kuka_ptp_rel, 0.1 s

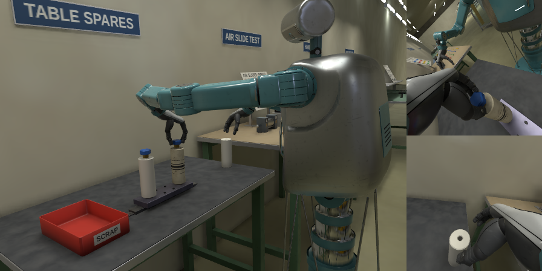R joints 51 50 -42 108 -144 72 -98, 587 -258 187, 22 38 -90, 87 -49 0, 80, tips 15 -1 124, 21 94 125, 4 94 125. L joints 93 25 -81 49 119 -88 -84, 577 163 218, 0 -2 -100, 29 96 -2, 37, tips 15 -21 125, 21 -72 126, 4 -73 125. Torso joints 290. Camera -267 1068 472, 60 -77 -19, -79 -61 -5

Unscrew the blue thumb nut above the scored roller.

R: PTP_REL {A1 -0.04, A2 0.04, A3 0.03, A4 -0.17, A5 0.10, A6 -0.18, A7 -0.11}
R: GRIP(79.8)
L: PTP_REL {A1 0.05, A2 -0.36, A3 -0.07, A4 -0.38, A5 -0.08, A6 -0.12, A7 -0.12}
L: GRIP(18.6)
L: SET_thumb({thumb_x 0.1, thumb_y -2.5, thumb_z -0.9})
L: SET_index({index_x 0.0, index_y 1.2, index_z -1.0})
